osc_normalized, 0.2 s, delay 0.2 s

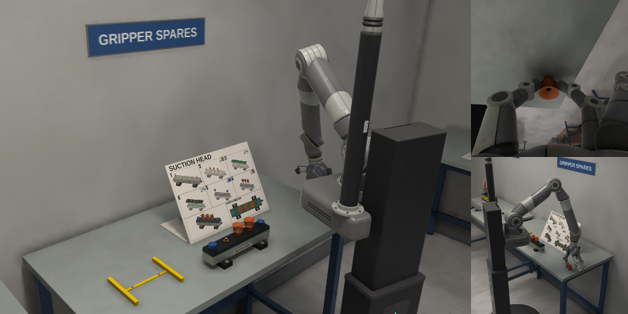R 450 -190 883, -19 -16 -97, 42 -90 7, 28, tips 0 -29 176, 30 120 160, 0 23 177, -30 120 161. Base. Camera -958 1033 1799, 81 -46 -37, -48 -88 3

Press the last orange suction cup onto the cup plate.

[0.000, 0.000, 0.000, 0.000, 0.000, 0.000, 0.82, 0.000, 0.000, 0.000, 0.000, -0.022, 0.016, 0.000, 0.000, 0.000, 0.000, -0.025, 0.019, 0.000, 0.000, 0.000]
